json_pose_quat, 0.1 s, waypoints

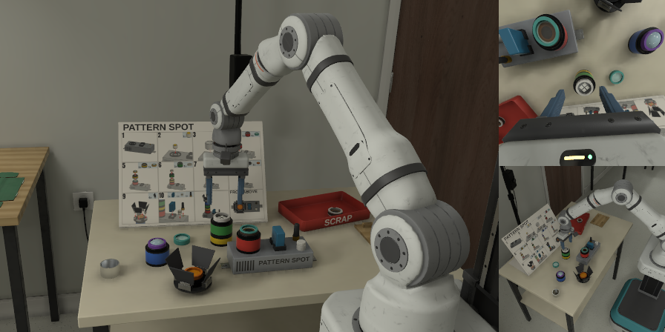R 247 -584 129, 0 -1 -100, 99 -11 1, 66. Base. Camera 478 619 666, -22 -91 -34, -97 22 4
{"arm": {"position": [0.247, -0.584, 0.129], "rotation": [0.004, 0.745, 0.667, -0.001], "gripper": 0.066}, "base": [0.000, 0.000, 0.000]}

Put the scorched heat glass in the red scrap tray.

{"arm": {"position": [0.232, -0.540, 0.147], "rotation": [0.002, 0.965, 0.263, 0.001]}}
